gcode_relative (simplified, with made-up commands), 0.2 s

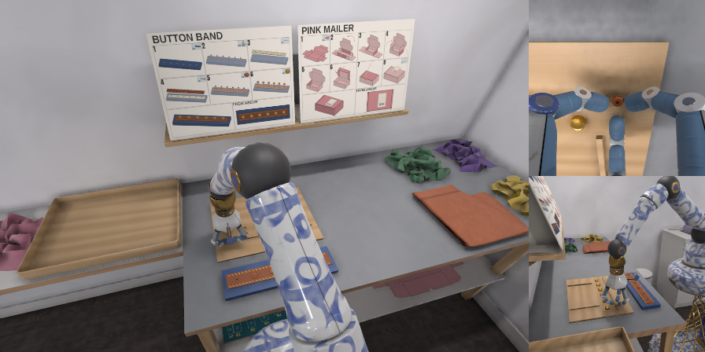R 545 115 28, -1 0 -100, 51 86 -1, 20, tips 0 -18 133, 16 9 133, -15 9 133. Base. Head -15 41. Camera 22 130 768, 73 -19 -66, -26 -97 0

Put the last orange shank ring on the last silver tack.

G91 G1 X0.3 Y0.0 Z-6.6
